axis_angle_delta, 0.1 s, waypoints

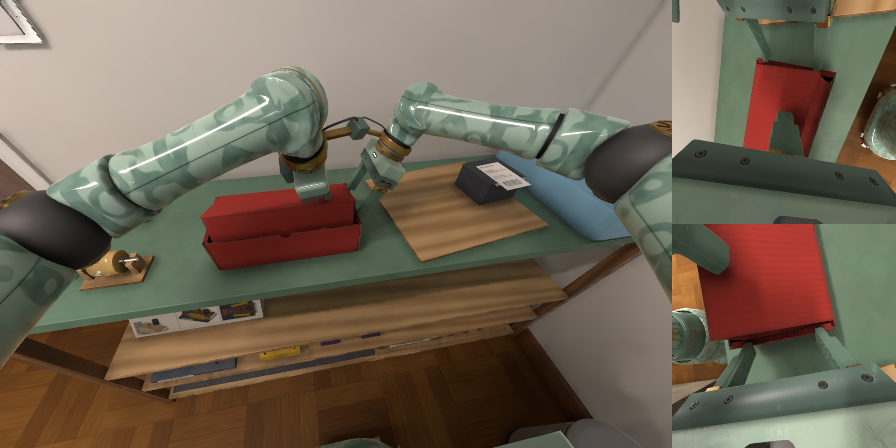R 587 -133 103, 0 47 -88, 100 1 0, 84. L 549 -44 163, 42 -18 -89, -90 -1 -43, 0. Base. Head -10 46. Camera 181 -14 448, 69 -12 -72, -17 -99 0

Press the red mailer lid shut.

right position: -0.1 0.0 -0.7; rotation: -0.99 0.14 -0.09 0.8; gripper: 8.5
left position: -0.6 0.0 -2.4; rotation: 0.00 1.00 -0.01 6.1
base: 0.0 0.0 0.0
head: 0.4 0.0
